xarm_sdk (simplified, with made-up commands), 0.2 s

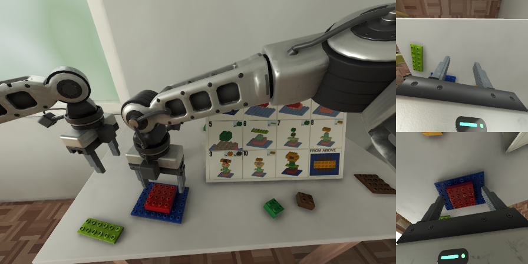R 342 125 790, 0 -1 -100, -5 -100 1, 88. L 382 292 819, 1 0 -100, 100 -5 1, 55. Base. Camera 128 10 1109, 82 9 -57, 11 -99 0
right.set_servo_cartesian([342.0, 124.6, 790.0, 179.7, 0.0, -2.8])
right.set_gripper_position(680)
left.set_servo_cartesian([382.3, 291.7, 819.4, 179.7, -0.1, 87.1])
left.set_gripper_position(425)
base.move(0.0, 0.0, 0.0)

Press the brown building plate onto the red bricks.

right.set_servo_cartesian([347.4, 94.1, 821.0, 179.6, 0.1, -2.8])
base.move(0.1, -0.1, 0.0)
